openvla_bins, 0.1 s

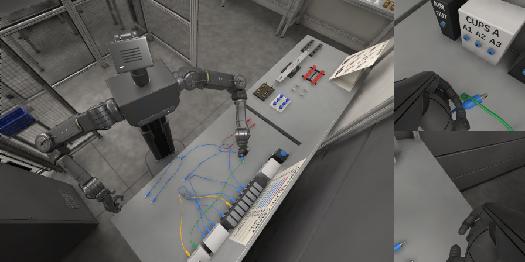R -396 384 944, 44 18 88, -14 98 -13, 10, tips 14 23 90, 15 55 92, 6 36 63, -8 34 55, -18 33 50. L 277 168 1122, -32 82 47, -79 4 -61, 0, tips 15 -33 90, 16 -45 91, 6 -37 54, -8 -36 48, -19 -35 44. Base. Camera 1160, 2 -46 -89

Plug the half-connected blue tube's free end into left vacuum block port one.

128 128 128 128 128 128 32 128 128 128 128 128 128 128 128 128 128 128 128 128 128 128 140 126 133 124 116 120 0 128 127 127 128 129 127 128 127 127 128 128 128 128 128 128 128 128 128
